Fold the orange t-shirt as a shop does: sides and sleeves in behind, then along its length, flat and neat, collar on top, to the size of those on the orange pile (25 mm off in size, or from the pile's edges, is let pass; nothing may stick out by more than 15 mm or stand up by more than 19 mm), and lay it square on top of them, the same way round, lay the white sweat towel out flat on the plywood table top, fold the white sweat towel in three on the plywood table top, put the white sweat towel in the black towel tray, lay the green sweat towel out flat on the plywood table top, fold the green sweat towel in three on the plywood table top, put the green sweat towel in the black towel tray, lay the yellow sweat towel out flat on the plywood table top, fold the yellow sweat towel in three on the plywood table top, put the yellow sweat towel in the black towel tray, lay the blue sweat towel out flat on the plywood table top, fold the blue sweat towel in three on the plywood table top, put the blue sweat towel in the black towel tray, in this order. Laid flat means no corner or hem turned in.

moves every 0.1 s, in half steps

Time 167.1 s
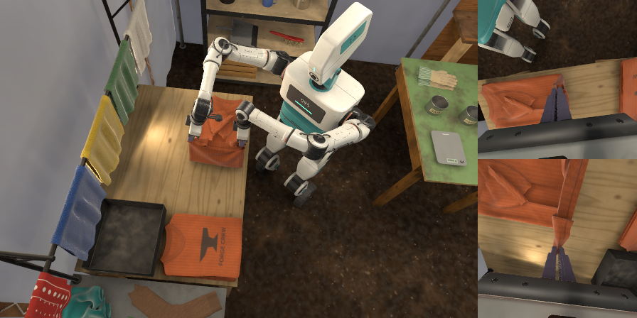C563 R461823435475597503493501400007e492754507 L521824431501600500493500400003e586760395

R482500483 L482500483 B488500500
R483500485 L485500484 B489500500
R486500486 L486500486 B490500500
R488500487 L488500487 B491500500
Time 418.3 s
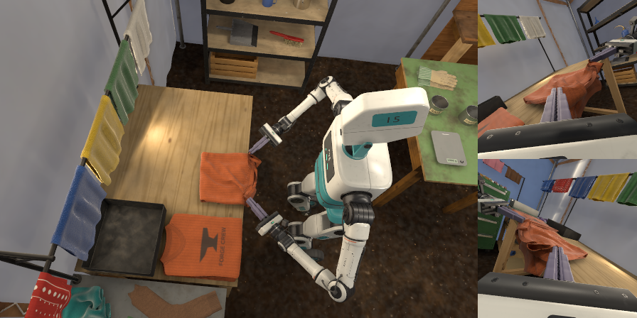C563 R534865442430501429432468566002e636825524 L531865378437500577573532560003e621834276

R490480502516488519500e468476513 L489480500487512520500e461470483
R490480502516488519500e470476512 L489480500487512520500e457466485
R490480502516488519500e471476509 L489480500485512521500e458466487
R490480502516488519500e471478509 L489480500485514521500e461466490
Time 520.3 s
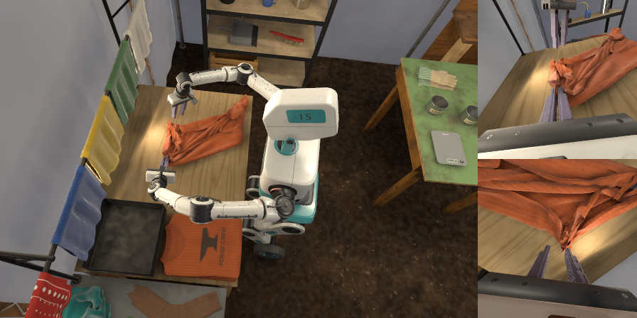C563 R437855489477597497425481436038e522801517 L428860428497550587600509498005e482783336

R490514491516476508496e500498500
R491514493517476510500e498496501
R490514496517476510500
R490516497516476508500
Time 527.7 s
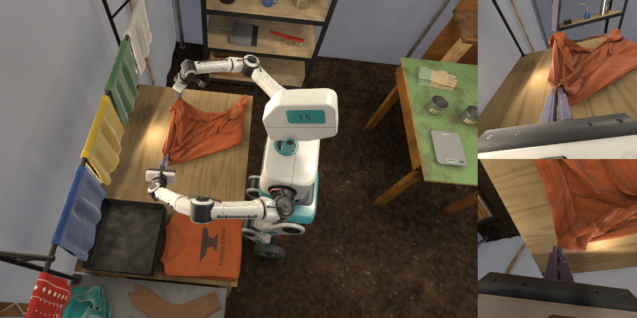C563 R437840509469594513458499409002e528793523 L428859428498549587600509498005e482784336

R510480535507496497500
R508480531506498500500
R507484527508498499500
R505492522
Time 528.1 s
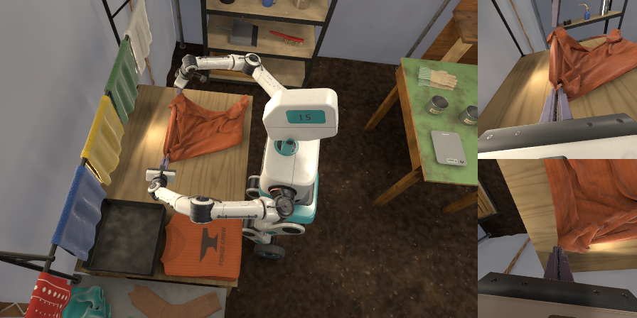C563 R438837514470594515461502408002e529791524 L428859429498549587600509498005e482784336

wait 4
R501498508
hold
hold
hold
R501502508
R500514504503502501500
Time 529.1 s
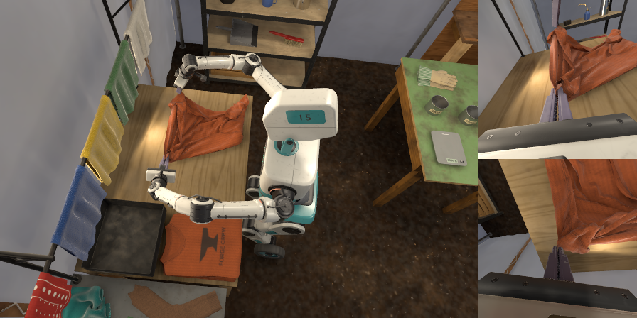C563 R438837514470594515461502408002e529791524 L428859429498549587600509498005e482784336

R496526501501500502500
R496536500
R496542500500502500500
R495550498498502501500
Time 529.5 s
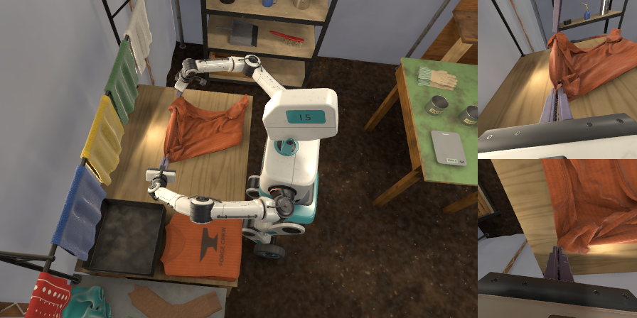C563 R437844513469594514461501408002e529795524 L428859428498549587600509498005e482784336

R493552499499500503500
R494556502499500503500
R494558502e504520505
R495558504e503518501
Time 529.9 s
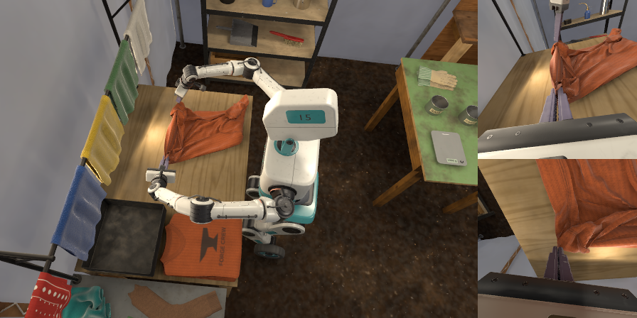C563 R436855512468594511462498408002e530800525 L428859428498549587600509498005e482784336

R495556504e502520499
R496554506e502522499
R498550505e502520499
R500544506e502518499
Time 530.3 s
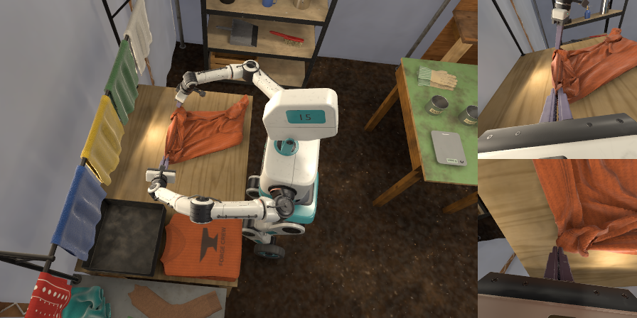C563 R435866512467594511462498408002e529804524 L428860428498549587600509498005e482784336

R499534507e499510498
R500522506
hold
hold
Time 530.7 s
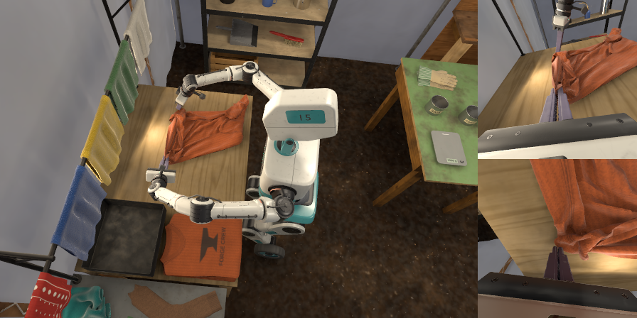C563 R435870512467594511462498408002e529805524 L428860428498549587600509498005e482784336

R500500500500500500500
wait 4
R502504506502502499522
hold
hold
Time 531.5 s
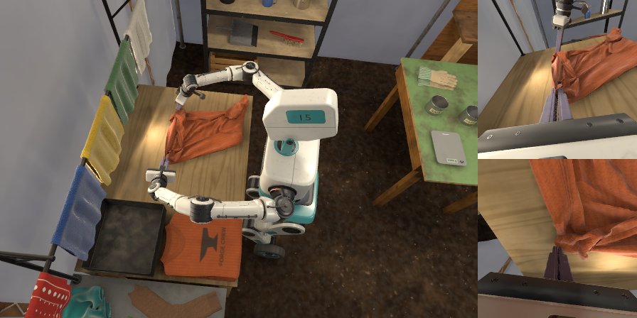C563 R434870512467594510462497407002e529805524 L428860428498549587600509498005e482784336

hold
R501502502
hold
hold
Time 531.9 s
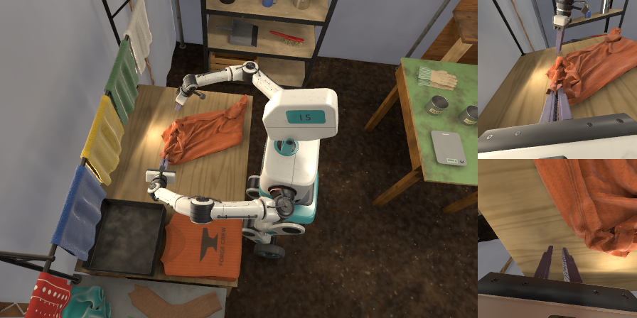C563 R435870512467594511462498408024e529805524 L428860427497550587600509498005e482784336

hold
hold
hold
R502498499500500500503
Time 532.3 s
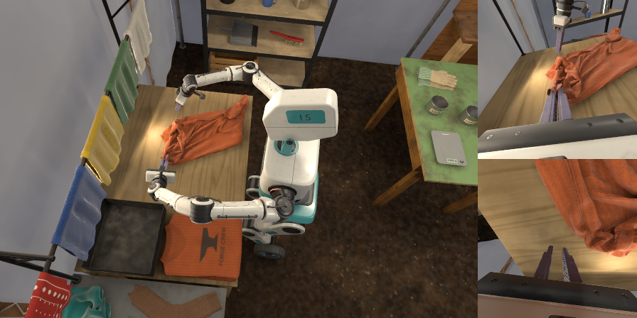C563 R435870512467594511462498408024e529805524 L428860428497550587600509498005e482783336

R505486502
R509474505500500500504
R509464501
R507458495500500500503
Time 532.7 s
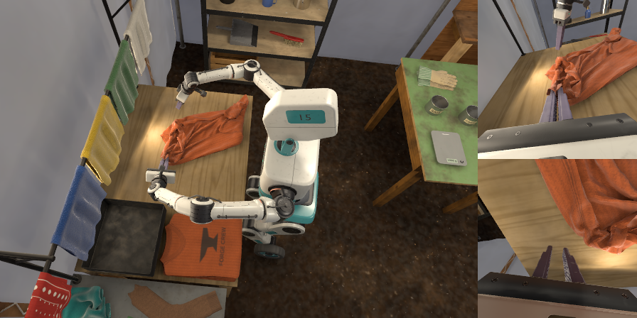C563 R436864513467594511462498408031e531804525 L428860428497550587600509498005e482783336

R505460491
R503466486499500498500
R499470477
R497472467500500500504
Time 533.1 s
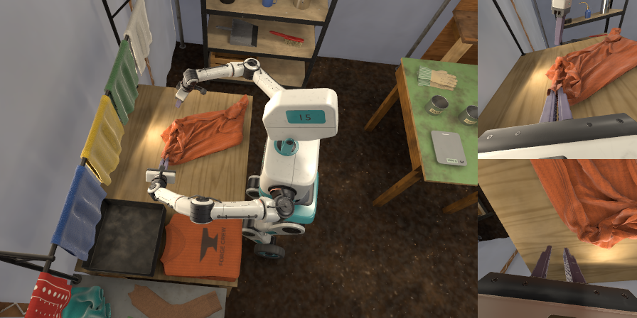C563 R437857509468594511462498408035e530801525 L428860428497550587600509498005e482784336

R496478458
R495484455
R495490455
R497494460e486488486
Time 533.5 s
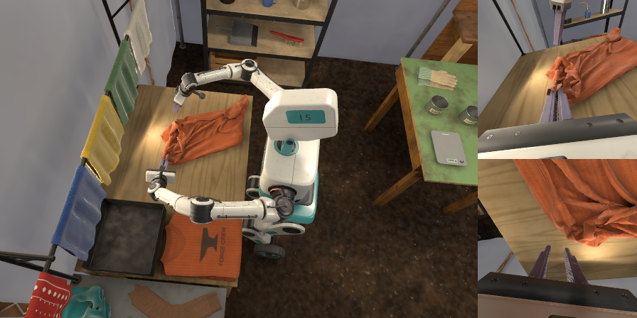C563 R436854499467594511462498408035e526799522 L428860428497550587600509498005e482783336

R499498477e493492494
hold
hold
hold
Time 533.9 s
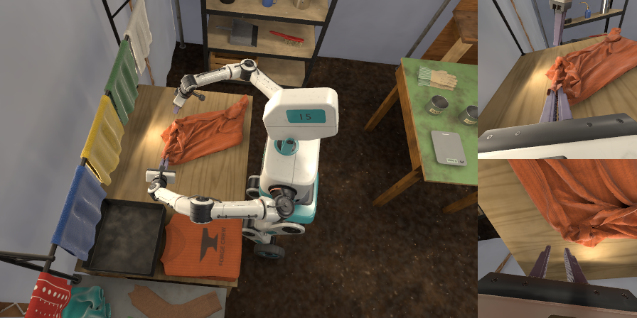C563 R436853497467594511462498408035e525798521 L428860428497550587600509498005e482783336

hold
hold
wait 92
R498500494500492500500
R497500488502484499500
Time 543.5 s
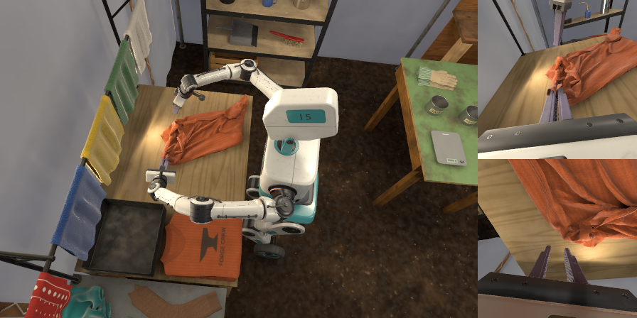C563 R436853497467594510464498407035e525798521 L428860428497550587600509498005e482783336

R497500488502480499500
R498500486503480501500
R498500486503478501500
R498500484504474500500
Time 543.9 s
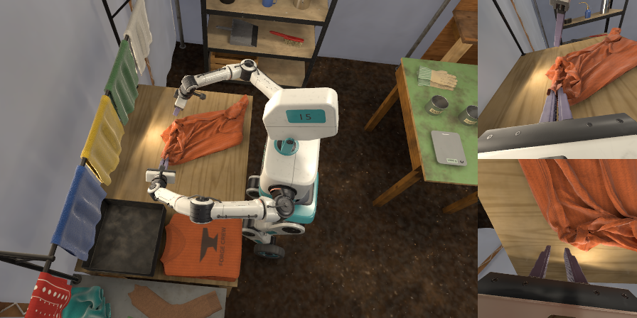C563 R435853494466594507479500402035e526799521 L428860428497550587600509498005e482783336

R496500484504472500500
R495500483503472501500
R497500482503472501500
R498500484504470500500
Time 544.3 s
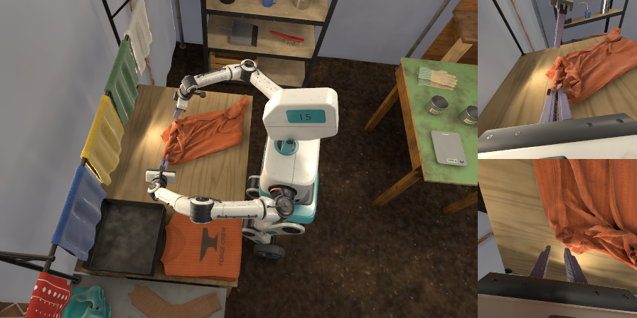C563 R434853490464593502500502400035e526799521 L428860428497550587600509498005e482783336

R495500483504466500500
R494502481504466500500
R497502482504466500500
R498502484504466500500e497496497 Le502500499
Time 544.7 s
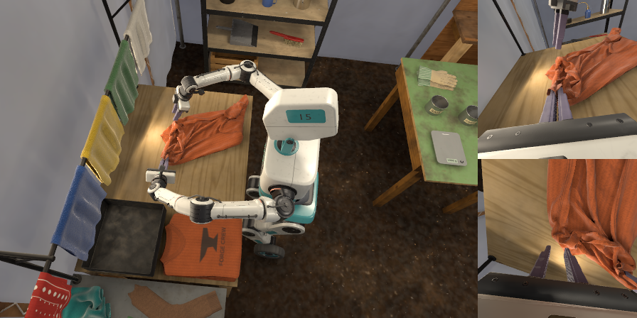C563 R434854486464593496525506403035e525800521 L428860428497550587600509498005e482783336

R495502483504464500500e496494495
R495500483504464500500
R495502483504464500500
R495504483504462500500
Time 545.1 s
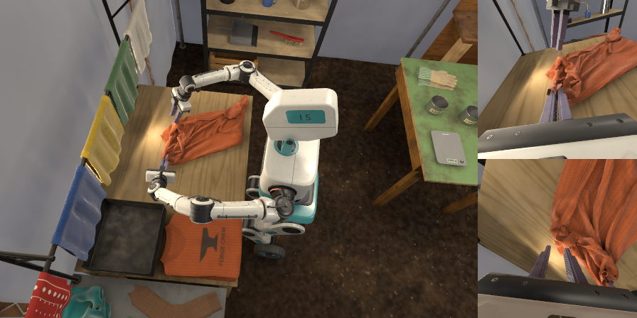C563 R433854482466593490550509414035e524800519 L428859428497550587600509498005e482783336

R496502484504462500500
R497502486504464500497
R495502487505464502500
R496504484505464502500
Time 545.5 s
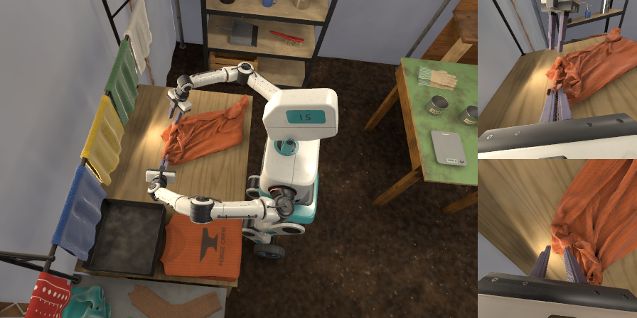C563 R432855479469594484572512432035e522801517 L428860428497550587600509498005e482783336

R495504487504466500500
R496504489504468500500
R496504489504468500500
R496508491504468500500
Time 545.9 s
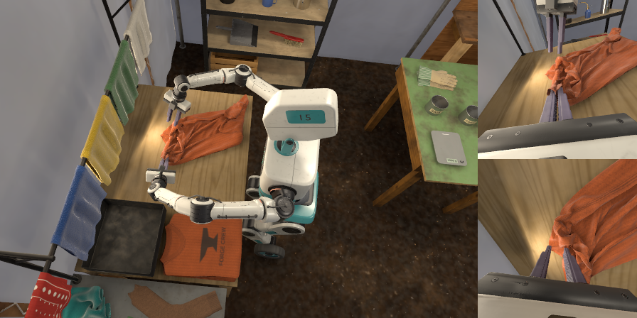C563 R431855476473594480587515453032e519801514 L428860428497550587600509498005e482783336

R496512491504470500500
R496514491505472502500
R496514491505472502500
R496516495504474500500
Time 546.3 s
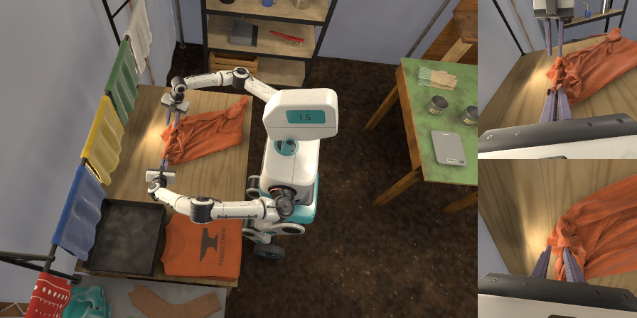C563 R430858474477595478595517474032e517803511 L428860428497550587600509498005e482783336

R496516495503476501500e488498487
R498516494503478501500
R497512497503482501500
R496512495502484499500
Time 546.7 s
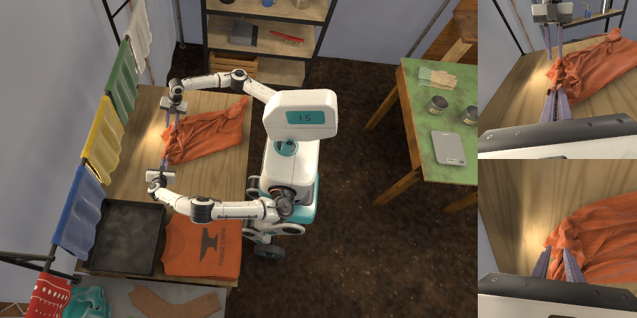C563 R429862473481595476598517490032e515803508 L428859428497550587600509498005e482784336

R499508496502490499500
hold
hold
hold
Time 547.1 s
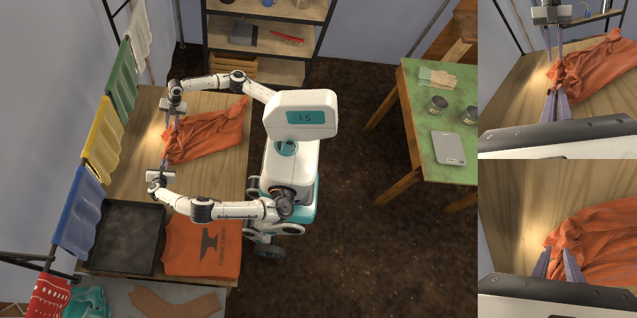C563 R429863473482596476598517495032e514803507 L428860428497550587600509498005e482784336

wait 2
R498510501
R497522499
R497532499
R497534499501498502500
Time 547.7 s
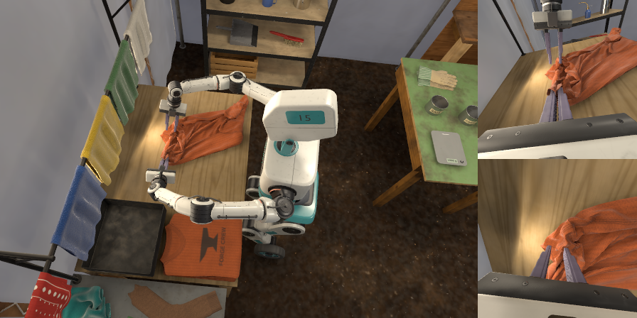C563 R429867473482596476598517495032e513805507 L428860428497550587600509498005e482784336

R499530498
R499526498
hold
hold
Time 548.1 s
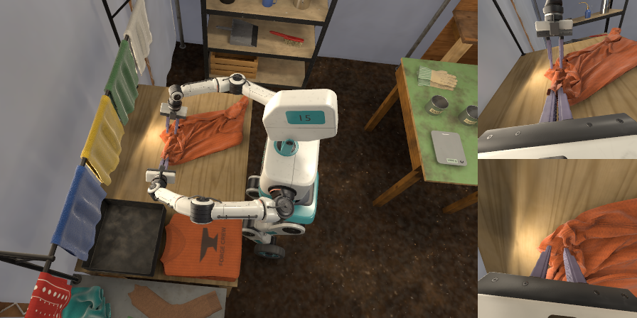C563 R428872473482595476598518496032e514808506 L428860428497550587600509498005e482784336

R500500500
hold
R500502500500500500492
hold
R498500501
hold
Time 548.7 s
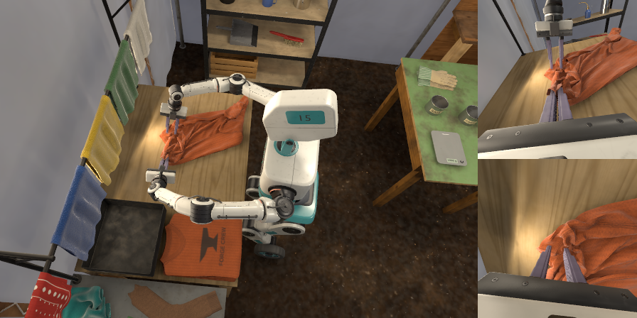C563 R428872473482595476598518496032e514808506 L428860428497550587600509498005e482784336

hold
hold
R500500500500500500494
hold
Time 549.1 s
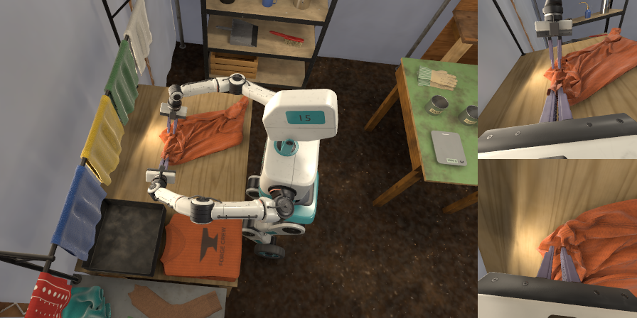C563 R428872473482595476598518496018e513808506 L428860428497550587600509498005e482784336

R500500500500500500494
R497500499
R497500499500500500496
hold
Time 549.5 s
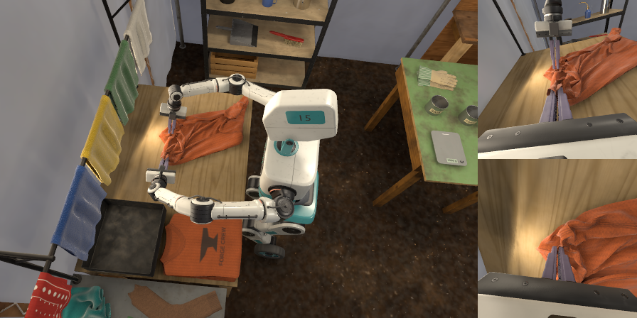C563 R428872472482595476598518496006e513808506 L428860428497550587600509498005e482784336

R498500501500500500495
hold
hold
hold
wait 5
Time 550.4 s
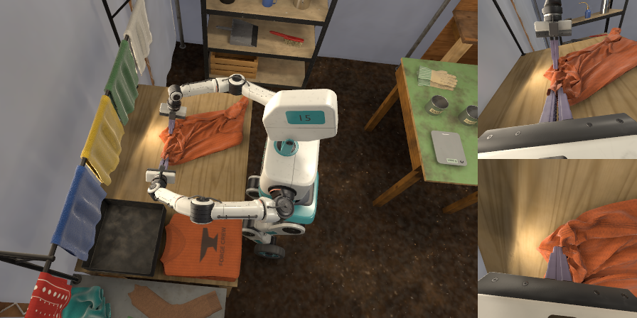C563 R428872473482595476598518496000e513808506 L428860428497550587600509498005e482784336

R500488504
R500478506
R501470508
R503468507
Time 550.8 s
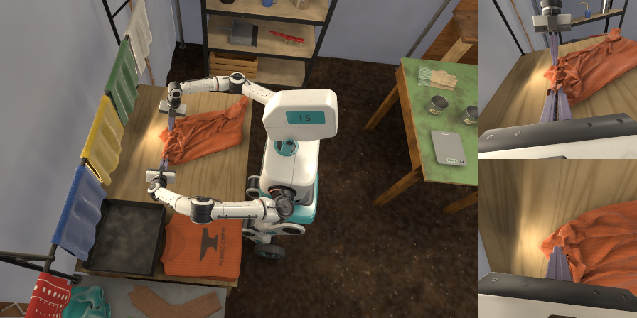C563 R428867474482595476598518496000e513806506 L428860428497550587600509498005e482784336

R504468509502502499500
R502468510
R503468512
R503470514499504498500
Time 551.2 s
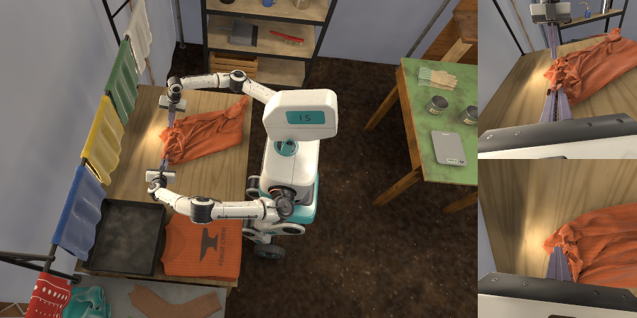C563 R428860476482596477598517495000e514803507 L428860428497550587600509498005e482784336

R503474514500512500500e507480512
R503476514501522502500
R503478514503528501500
R502478516503528501500
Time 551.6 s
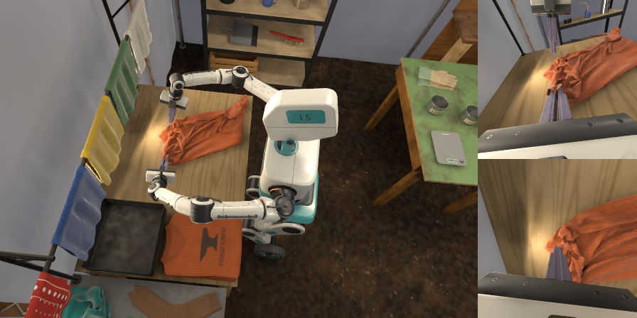C563 R429855479478596482596518479000e516800510 L428860428497550587600509498005e482784336

R502476516503528501500
R503478518501530502500
R503478518503530501500
R503480518503530501500
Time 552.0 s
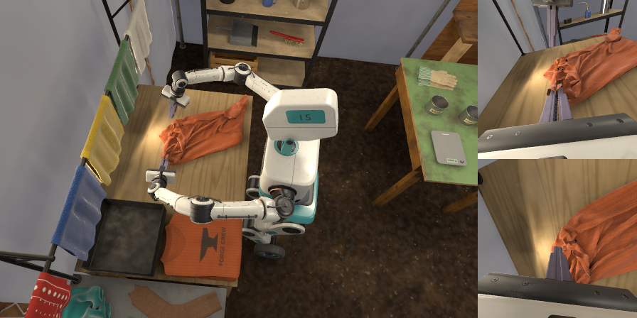C563 R430850483473596489589520458000e518797513 L428860428497550587600509498005e482784336

R503482518503530501500
R503484518503528501500
R503484518501528502500
R504486516501528502500
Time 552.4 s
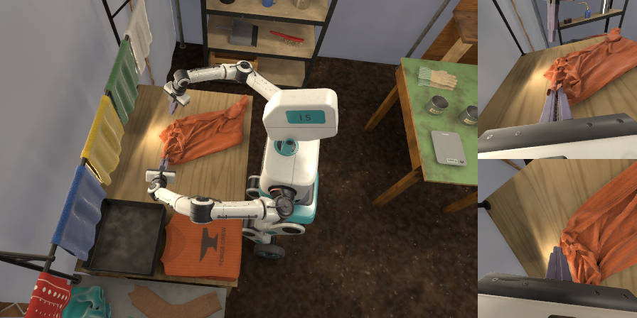C563 R430846487470595496577522440000e520795515 L428860428497549587600509498005e482784336

R502490516502526499500
R502492516502524499500
R502492516503524501500e503486501
R504494516503522501500
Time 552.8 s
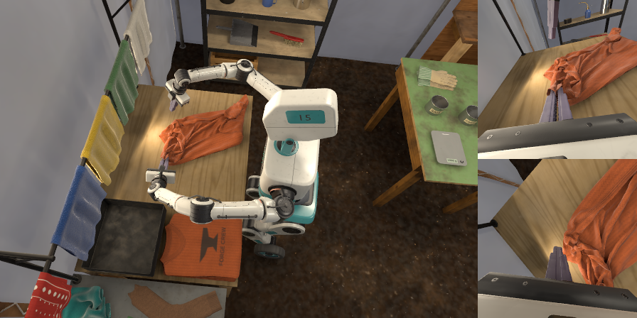C563 R431844491470595504564523427000e520793515 L428860428497550587600509498005e482784336

R503496514501520502500
R502498514501518502500
R501498513502516499500
R502498510502514499500
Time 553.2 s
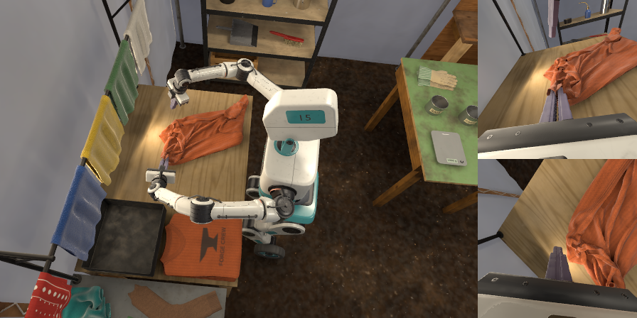C563 R431844494470595508554524419000e521792515 L428859428497550587600509498005e482784336

R500498504500510500500
hold
R500500500
hold
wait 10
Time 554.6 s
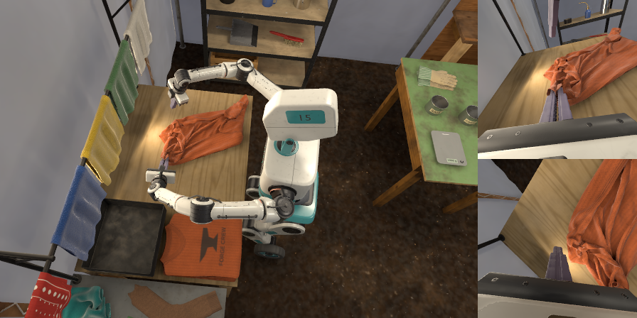C563 R431844494470595509552524418000e520792515 L428860428497550587600509498005e482784336

R496504489497504503510
R491506478492510507515
R491510471490514508500
R490512470489516509513
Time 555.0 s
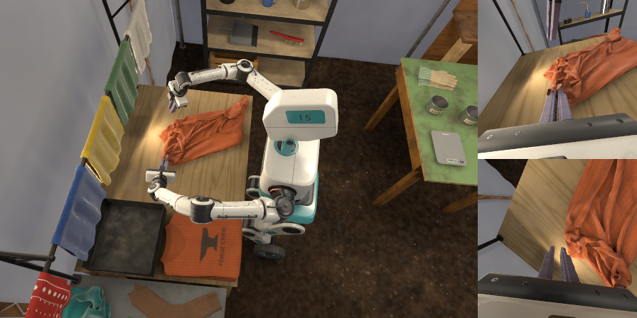C563 R430845489466594507544522413024e520793515 L428860428497550587600509498005e482784336

R487516467487516510500
R485518467486518512511
R484522466486520512500
R486526465484520513513
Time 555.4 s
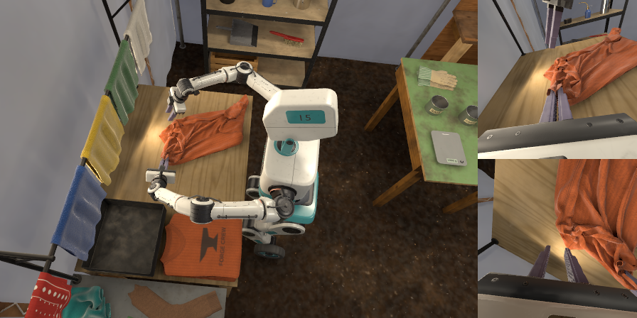C563 R426850482459591502529515406047e520797516 L428860428497550587600509498005e482784336

R485528467484520513500
R484530472484522513506e501518502
R485532474485518510500e500516500
R484534476489514509500
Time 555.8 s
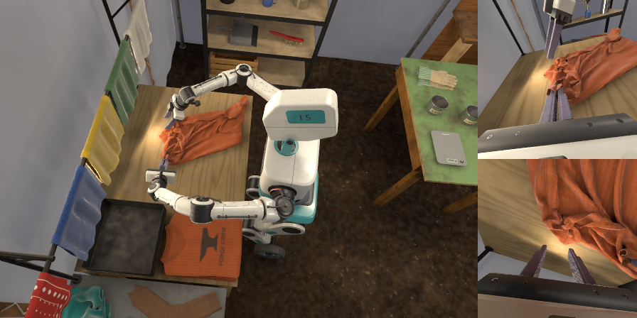C563 R423856476451587498514506401055e520801516 L428859428497550587600509498005e482783336

R485538480
R486540482
R487542484
R488542486500500500497
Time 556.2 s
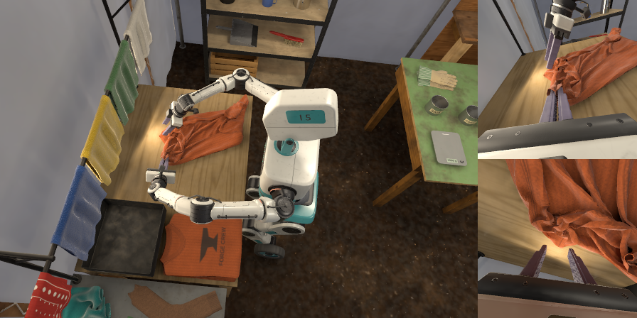C563 R420865472450587498512505401055e518806513 L428860428497550587600509498005e482783336

R489542489
R488538492
R491536495
R491530495
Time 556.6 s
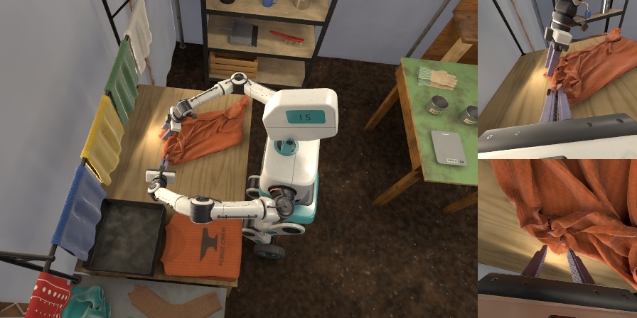C563 R418874470450587498512505401052e516810510 L428860428497550587600509498005e482783336

R497518497
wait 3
R500506500500500500491
hold
hold
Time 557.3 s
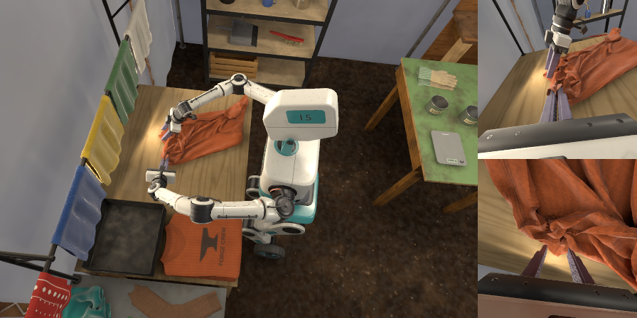C563 R417874470449586498512504401052e516811509 L428859428497550587600509498005e482783336

hold
hold
hold
R501506502502500499493
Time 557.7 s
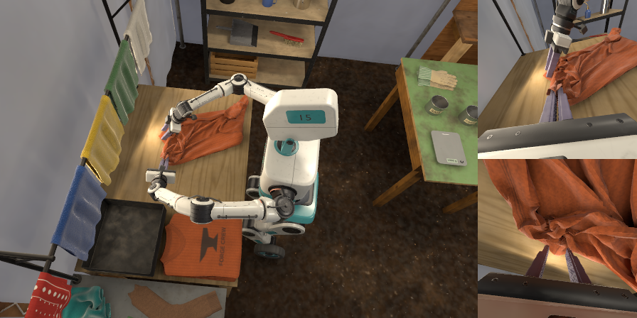C563 R417874470449586498512504401043e516811509 L428859428497550587600509498005e482783336

hold
hold
hold
R501506502501500497493
